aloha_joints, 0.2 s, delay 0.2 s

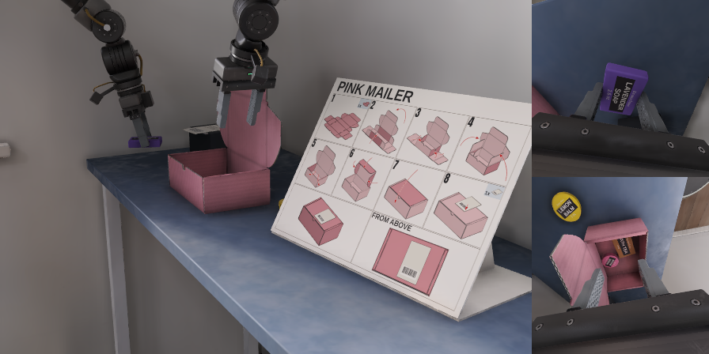R joints 72 20 -90 88 -64 -11 73, 526 -51 182, 4 34 -94, -99 17 2, 54. L joints 75 42 -121 71 -33 2 86, 577 389 69, 20 -14 -97, 61 80 1, 52. Torso joints 932. Base. Camera -247 -1058 406, 62 74 -26, 76 -64 -1
[1.303, 0.726, -2.114, 1.232, -0.580, 0.042, 1.502, 0.47, 1.253, 0.342, -1.567, 1.538, -1.113, -0.184, 1.270, 0.49, 0.932, 0.000, 0.000, 0.000]

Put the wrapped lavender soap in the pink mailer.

[1.371, 0.652, -2.185, 1.320, -0.581, 0.069, 1.344, 0.44, 1.297, 0.460, -1.527, 1.435, -1.119, -0.044, 1.164, 0.43, 0.932, 0.000, 0.000, 0.000]
